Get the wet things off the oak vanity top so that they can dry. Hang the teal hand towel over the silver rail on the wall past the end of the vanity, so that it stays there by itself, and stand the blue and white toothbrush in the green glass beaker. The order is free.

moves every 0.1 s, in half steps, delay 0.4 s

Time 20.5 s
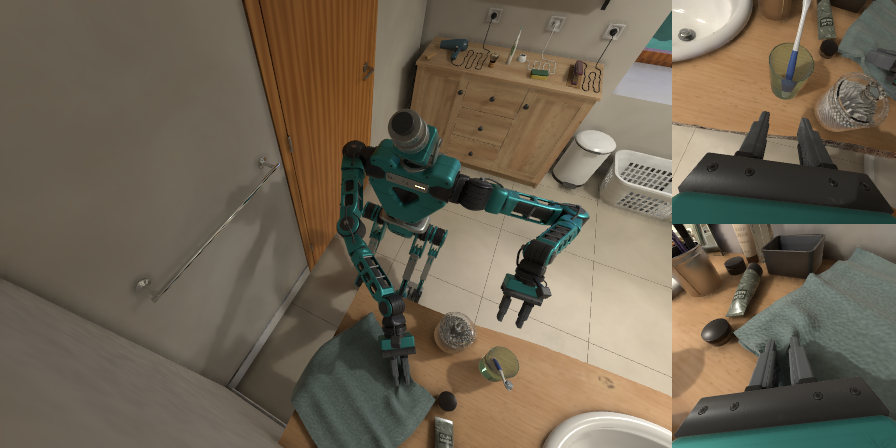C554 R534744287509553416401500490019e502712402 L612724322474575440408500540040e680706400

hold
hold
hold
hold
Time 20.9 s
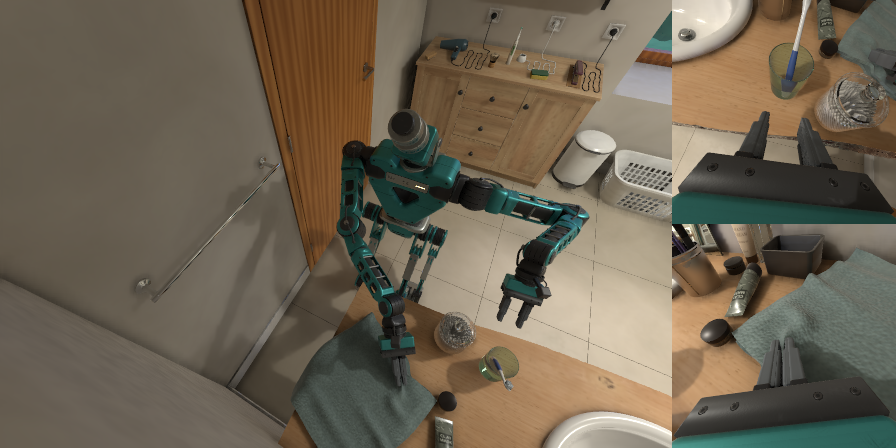C554 R533744287508553416401500490007e502712402 L612724322474575440408500540040e680706400

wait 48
R499488502
R498474503
R494462506
R493456508
R494460506
R496470502
R499484502500500500495
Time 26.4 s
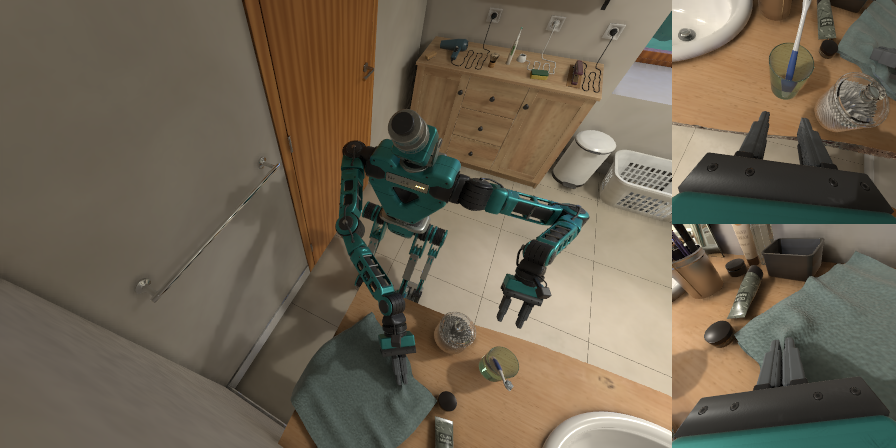C554 R533741287509553416401500490007e501711402 L612724322474576440408500540040e680706400

hold
hold
hold
hold
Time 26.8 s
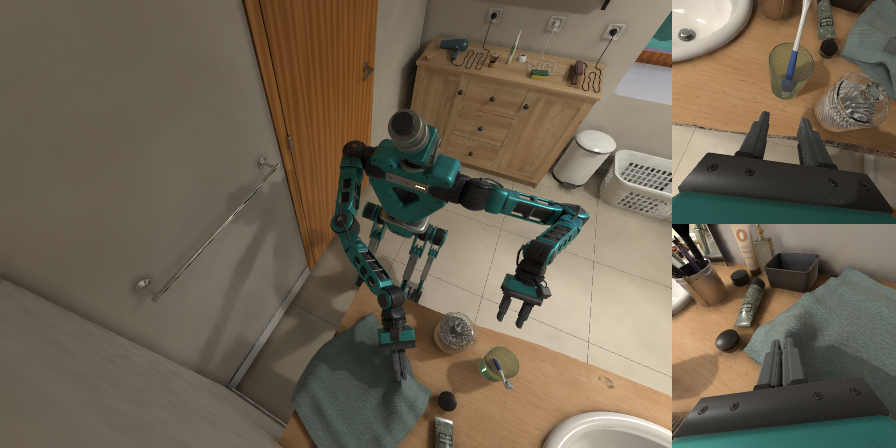C554 R532734288508553416401500490007e497708401 L612724322474575440408500540040e680706400

hold
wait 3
R500498500 L500498500
R500490500e500492500 L500490500e500490500
R500478500e500478500 L500478500e500478500
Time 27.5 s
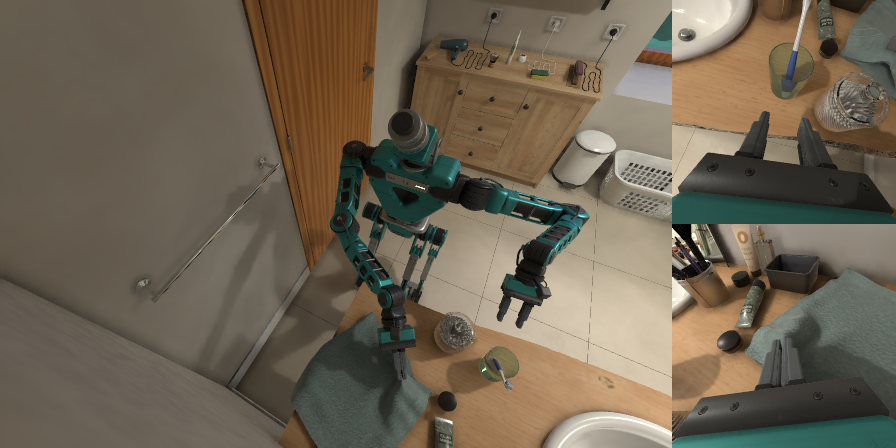C554 R532733288509553416401500490005e497708401 L612724322474576440408500540040e680706400

R500468500e500466500 L500468500e500466500
R500458500e500460500 L500460500e500462500
R500448500e500456500 L500450500e499458497
R502452501e500456500 L500454500e499458497
R502458501e500458500 L500458500e500460500
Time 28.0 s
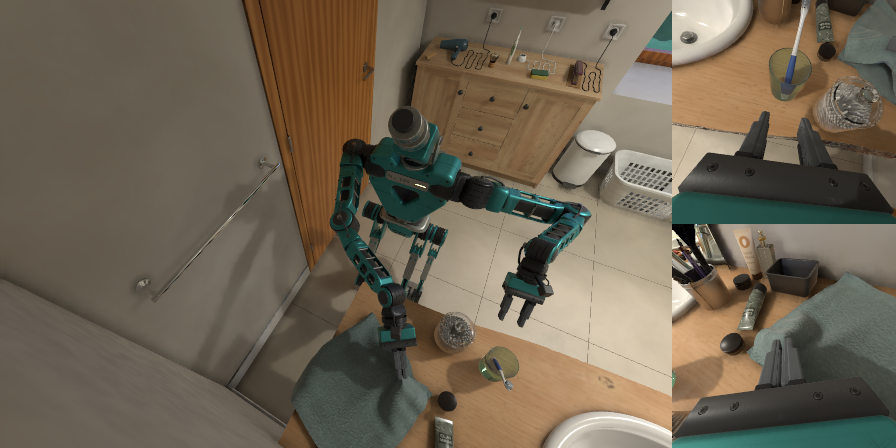C554 R532729288509553416401500490005e497706401 L612720322474575440408500540040e680704400

R500460500e500458500 L500460500e502458501
R498460499e500458500 L502460501e501458503
R500458500e500460500 L502460501e502458501
R500462500e500464500 L500462500e500464500
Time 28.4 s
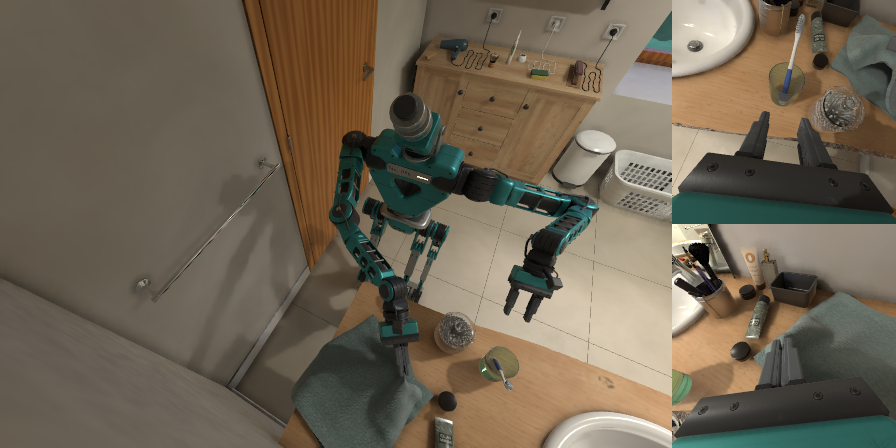C554 R532719289509553416401500490005e497696401 L612710322474576440408500540040e680695399

R500464500e500462500 L500462500e498464499
R500460500e500458500 L500460500e500460500
R500460500e500460500 L500462500e500458500
R500460500e500462500 L500462500e500460500
